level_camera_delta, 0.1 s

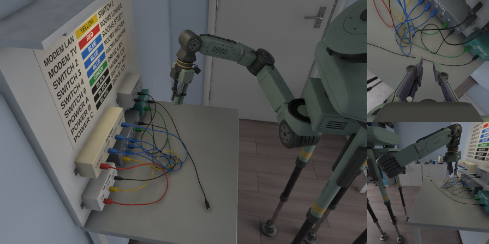R -31 665 892, -23 96 -13, -55 -1 83, 24. Base. Camera 894, 0 67 75, 100 0 0

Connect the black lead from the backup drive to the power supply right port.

R517512449499481499500 B500500500
